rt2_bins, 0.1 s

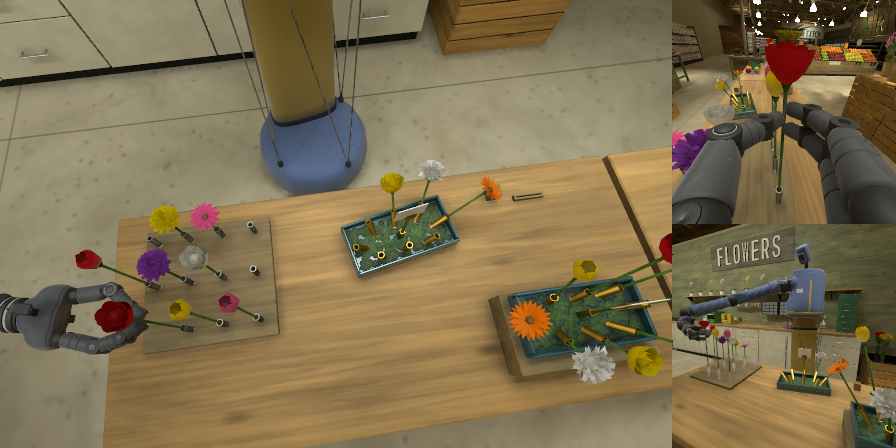R 857 -542 1047, 35 93 -15, 94 -35 -1, 0, tips 0 -11 176, 15 11 178, -15 10 178. Base. Camera 1036 -212 1711, -33 10 -94, 32 95 -1

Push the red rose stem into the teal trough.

0 127 128 141 128 128 128 255 128 128 128 128 128 128 128 128 128 128 128 128
